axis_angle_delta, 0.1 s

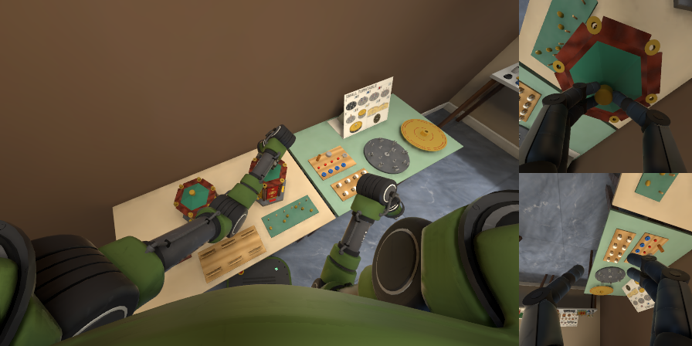R 315 -454 1159, 30 -30 -91, 70 71 0, 61, tips 0 -40 145, 12 38 147, -12 38 147. L 579 -73 1066, -3 -8 -100, 52 85 -8, 14, tips 0 16 144, 12 -15 146, -12 -15 147. Base. Head -3 60. Camera 100 -5 1823, 50 -3 -87, -5 -100 0

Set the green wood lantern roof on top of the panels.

right position: 0.0 0.0 0.0; rotation: -1.00 -0.03 -0.08 0.1; gripper: 6.1; thumb: 0.0 -0.1 0.0; index: 0.0 0.0 0.0; middle: 0.0 0.0 0.0
left position: 0.0 0.0 -0.8; rotation: -0.19 -0.27 -0.95 0.1; gripper: 0.0; thumb: 0.0 -2.3 -1.1; index: 0.0 2.0 -0.9; middle: 0.0 2.4 -1.2
base: 0.0 0.0 0.0
